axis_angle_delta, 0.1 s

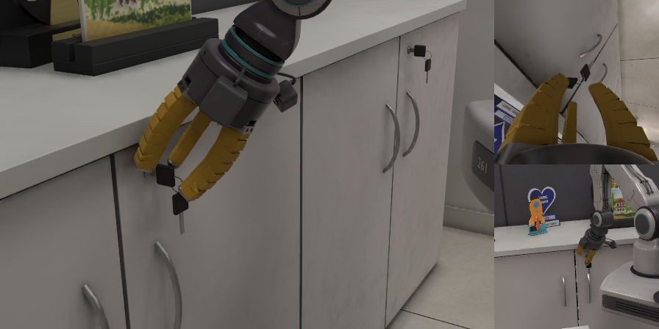R 446 -168 677, 54 -23 -81, -52 66 -54, 41. Camera 509 522 930, -20 -92 -34, -98 22 -2

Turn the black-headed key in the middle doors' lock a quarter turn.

position: -1.0 0.6 1.1; rotation: -0.20 -0.62 -0.76 0.1; gripper: 3.9
